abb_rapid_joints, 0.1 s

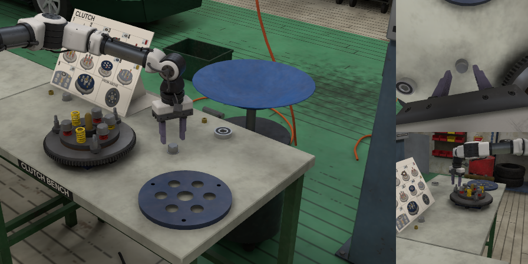R joints -33 83 101 83 -84 -79 47, 802 -93 49, 0 0 -100, -99 17 0, 50. Torso joints 659. Base. Camera 63 -1258 820, 51 71 -48, 82 -57 1
MoveAbsJ [-32.7,82.8,100.8,83.5,-84.1,-78.6,47.5], vmax, fine, tool0;
g_MoveTo 50.1;
Set_torso [659.2];
Set_base [0.0,0.0,0.0];

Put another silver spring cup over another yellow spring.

MoveAbsJ [-32.5,82.2,101.0,83.1,-83.6,-78.2,47.6], vmax, fine, tool0;
